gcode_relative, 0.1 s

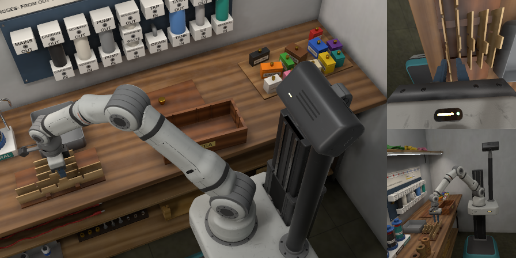R 506 -396 101, 0 0 -100, -3 -100 0, 20. Base. Camera 404 638 1463, -21 -59 -78, -92 38 -3

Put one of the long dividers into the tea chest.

G91 G1 X1.6 Y2.7 Z-7.7 A0.0 B0.0 C0.3 S19.6
